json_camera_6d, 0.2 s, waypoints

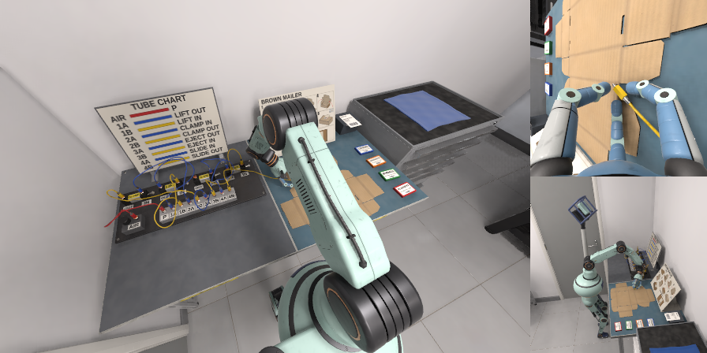R 148 16 851, 72 54 43, -65 33 68, 26, tips 0 -22 147, 19 10 146, -18 7 146. Base. Head -20 53. Camera 709, 0 -60 -80
{"arm": {"position": [0.148, 0.016, 0.851], "rotation": [-0.225, 0.778, -0.586, -0.653, 0.327, 0.683], "gripper": 0.026, "thumb": [0.000, -0.022, 0.147], "index": [0.019, 0.010, 0.146], "middle": [-0.018, 0.007, 0.146]}, "base": [0.000, 0.000, 0.000], "head": [-0.350, 0.926]}

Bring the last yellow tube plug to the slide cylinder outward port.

{"arm": {"position": [0.149, 0.017, 0.852], "rotation": [-0.225, 0.776, -0.590, -0.653, 0.329, 0.682], "gripper": 0.020, "thumb": [0.000, -0.016, 0.147], "index": [0.014, 0.008, 0.147], "middle": [-0.013, 0.009, 0.148]}, "base": [0.000, 0.000, 0.000], "head": [-0.350, 0.926]}
